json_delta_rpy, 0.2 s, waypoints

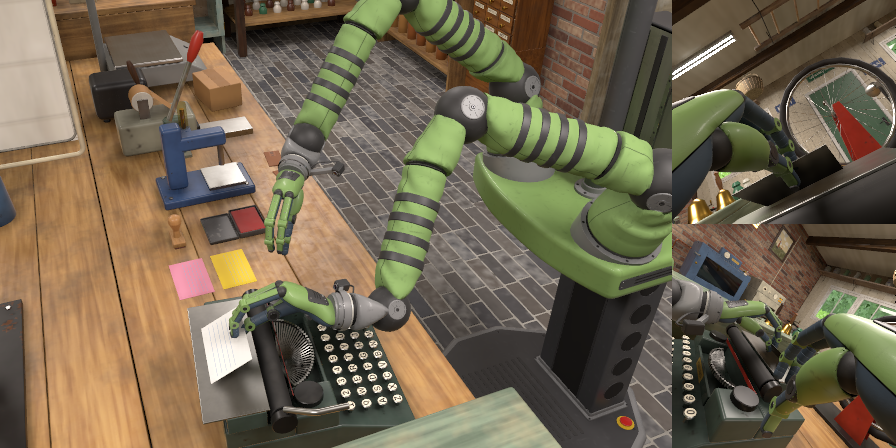R 743 15 183, 37 49 -79, 47 63 62, 44, tips 15 11 146, 23 70 144, 6 70 143. L 875 206 179, 90 -9 -44, -43 5 -90, 2, tips 15 -34 146, 23 -50 144, 6 -50 144. Camera 1034 1001 945, -31 -76 -57, -93 38 0

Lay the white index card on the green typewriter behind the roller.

{"right": {"position": {"x": 0.1, "y": -0.1, "z": -0.2}, "grip": 0.38, "thumb": {"thumb_x": 0.1, "thumb_y": -0.5, "thumb_z": -0.2}, "index": {"index_x": 0.1, "index_y": 0.2, "index_z": 0.0}, "middle": {"middle_x": 0.0, "middle_y": 0.2, "middle_z": 0.1}}, "left": {"position": {"x": 0.0, "y": -0.2, "z": -3.2}, "rotation": {"roll": 0.0, "pitch": 0.2, "yaw": 0.0}, "grip": 0.02, "thumb": {"thumb_x": 0.0, "thumb_y": 0.6, "thumb_z": -0.1}, "index": {"index_x": -0.6, "index_y": -0.5, "index_z": -1.0}, "middle": {"middle_x": 0.1, "middle_y": -0.5, "middle_z": -1.0}}}
